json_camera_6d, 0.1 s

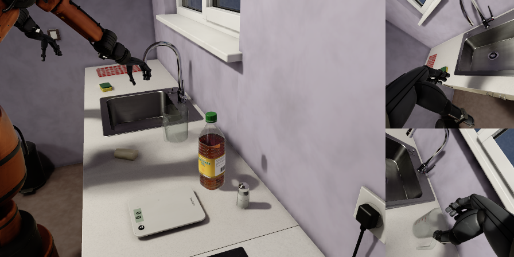R -218 -198 1232, 14 85 51, 69 -46 56, 43, tips 13 12 105, 18 67 106, 3 68 105, -10 68 102. L -629 -322 1347, 4 89 46, -37 44 -82, 81, tips 13 10 103, 18 -89 104, 3 -89 105, -11 -90 102. Camera 681, -4 -89 -46
{"right": {"position": [-0.218, -0.198, 1.232], "rotation": [-0.710, -0.272, 0.649, 0.689, -0.458, 0.562], "gripper": 0.043, "thumb": [0.013, 0.012, 0.105], "index": [0.018, 0.067, 0.106], "middle": [0.003, 0.068, 0.105], "ring": [-0.010, 0.068, 0.102]}, "left": {"position": [-0.629, -0.322, 1.347], "rotation": [0.929, 0.136, -0.344, -0.367, 0.443, -0.818], "gripper": 0.081, "thumb": [0.013, 0.010, 0.103], "index": [0.018, -0.089, 0.104], "middle": [0.003, -0.089, 0.105], "ring": [-0.011, -0.090, 0.102]}}

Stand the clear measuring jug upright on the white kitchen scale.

{"right": {"position": [-0.186, -0.178, 1.254], "rotation": [-0.591, -0.325, 0.739, 0.783, -0.453, 0.427], "gripper": 0.027, "thumb": [0.014, 0.031, 0.101], "index": [0.018, 0.057, 0.104], "middle": [0.003, 0.063, 0.104], "ring": [-0.010, 0.067, 0.102]}, "left": {"position": [-0.629, -0.322, 1.347], "rotation": [0.929, 0.136, -0.344, -0.367, 0.443, -0.818], "gripper": 0.081, "thumb": [0.013, 0.010, 0.103], "index": [0.018, -0.089, 0.104], "middle": [0.003, -0.089, 0.105], "ring": [-0.011, -0.090, 0.102]}}
